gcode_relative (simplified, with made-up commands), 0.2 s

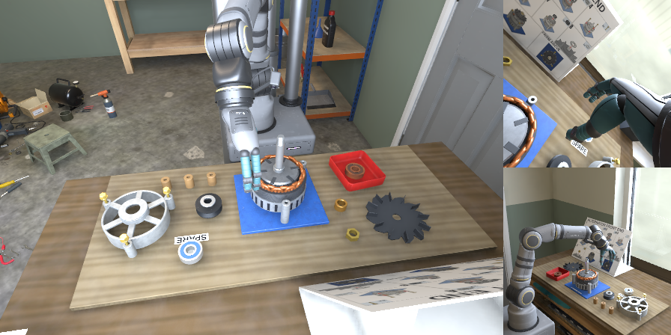R 533 -82 174, -1 0 -100, 100 0 -1, 63, tips 12 2 105, 20 77 106, 5 77 105. Base. Camera 913 -127 527, -74 10 -67, 14 99 -1

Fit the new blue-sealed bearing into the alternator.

G91 G1 X14.7 Y-34.1 Z-28.4 A0.0 B0.0 C0.0 S63.1
